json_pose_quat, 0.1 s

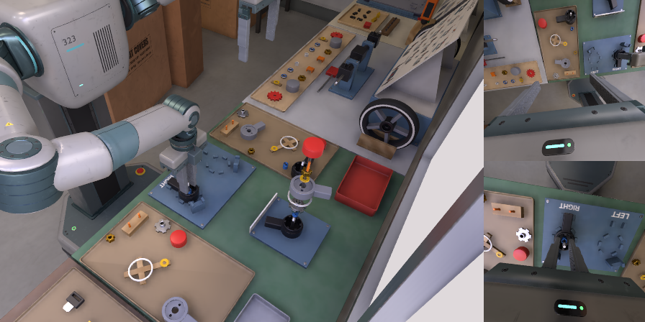R 499 -69 858, 0 0 -100, 0 100 0, 23. L 498 257 1134, 0 0 -100, 0 -100 0, 128. Base. Camera 941 -518 1642, -35 58 -74, 83 55 4
{"right": {"position": [0.499, -0.069, 0.858], "rotation": [0.002, -0.001, -1.000, 0.000], "gripper": 0.023}, "left": {"position": [0.498, 0.257, 1.134], "rotation": [0.001, 1.000, 0.001, -0.001], "gripper": 0.128}, "base": [0.000, 0.000, 0.000]}

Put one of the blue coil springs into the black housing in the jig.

{"right": {"position": [0.499, -0.069, 0.861], "gripper": 0.030}}
